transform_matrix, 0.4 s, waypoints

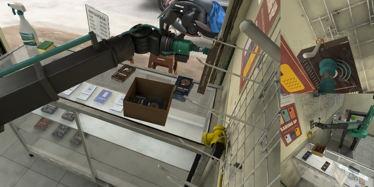R 403 -798 1332, -32 -94 5, -94 32 -11, 0. Camera -67 -646 1607, 73 4 -68, 7 -100 2
matrix: -0.090 -0.942 -0.324 0.403 0.079 0.318 -0.945 -0.798 0.993 -0.110 0.046 1.332; gripper: 0.000

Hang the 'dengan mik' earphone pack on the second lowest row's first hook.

matrix: -0.084 -0.942 -0.325 0.399 0.094 0.317 -0.944 -0.804 0.992 -0.110 0.062 1.329
